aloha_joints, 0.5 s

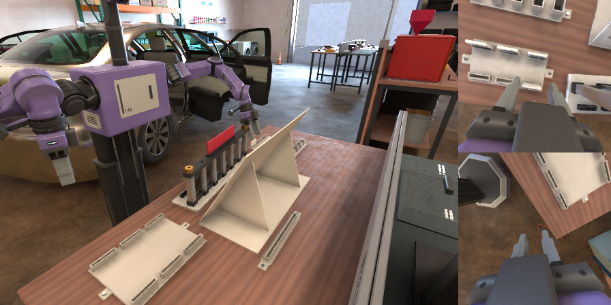R joints 149 99 51 120 -29 -144 17, 370 -430 211, 0 0 -100, 91 -42 0, 29. L joints 127 82 40 121 -88 -70 61, 484 357 69, 37 -1 -93, -2 -100 0, 56. Torso joints 790. Base. Camera 992 -650 537, -49 75 -45, 84 54 -1
[2.217, 1.437, 0.703, 2.116, -1.539, -1.222, 1.058, 0.60, 2.605, 1.723, 0.892, 2.102, -0.514, -2.512, 0.299, 0.31, 0.790, 0.000, 0.000, 0.000]

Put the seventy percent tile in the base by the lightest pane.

[2.160, 1.428, 0.661, 2.104, -1.638, -1.124, 1.061, 0.60, 2.605, 1.724, 0.892, 2.102, -0.514, -2.513, 0.299, 0.31, 0.790, 0.000, 0.000, 0.000]
